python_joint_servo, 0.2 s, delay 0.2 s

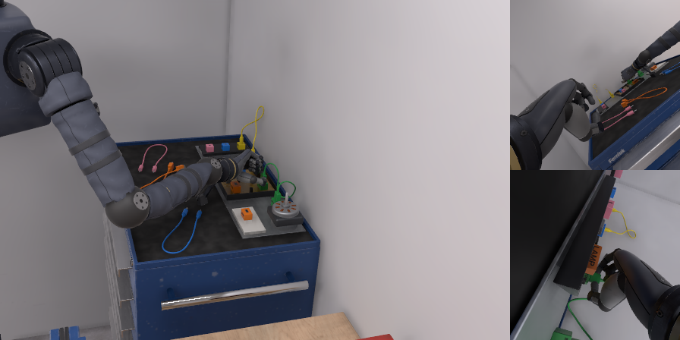R joints 7 34 -20 89 -19 -17 -17, 628 -349 46, 75 -55 -38, 62 78 8, 6, tips 17 33 105, 18 62 108, 6 45 63, -10 43 56, -22 42 51. L joints -30 36 -8 129 101 -22 -77, 365 115 123, 50 -55 -67, -44 50 -74, 8, tips 17 -30 106, 18 -64 108, 6 -43 74, -10 -40 66, -21 -39 60. Torso joints 895. Base. Camera -522 -1375 841, 65 61 -45, 70 -71 6
right.servo_j([0.130, 0.593, -0.348, 1.561, -0.327, -0.304, -0.291])
right.gripper.move(0.006)
right.move_thumb(0.017, 0.033, 0.105)
right.move_index(0.018, 0.062, 0.108)
right.move_middle(0.006, 0.045, 0.063)
right.move_ring(-0.010, 0.043, 0.056)
right.move_little(-0.022, 0.042, 0.051)
left.servo_j([-0.519, 0.625, -0.135, 2.248, 1.769, -0.379, -1.338])
left.gripper.move(0.008)
left.move_thumb(0.017, -0.030, 0.106)
left.move_index(0.018, -0.064, 0.108)
left.move_middle(0.006, -0.043, 0.074)
left.move_ring(-0.010, -0.040, 0.066)
left.move_little(-0.021, -0.039, 0.060)
torso.move(0.895)
base.move(0.000, 0.000, 0.000)

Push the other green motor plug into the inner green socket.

right.servo_j([0.134, 0.603, -0.360, 1.561, -0.314, -0.315, -0.291])
right.gripper.move(0.007)
right.move_thumb(0.017, 0.031, 0.105)
right.move_index(0.018, 0.063, 0.108)
left.servo_j([-0.513, 0.629, -0.141, 2.248, 1.761, -0.374, -1.326])
left.gripper.move(0.009)
left.move_thumb(0.017, -0.030, 0.107)
left.move_index(0.017, -0.064, 0.108)
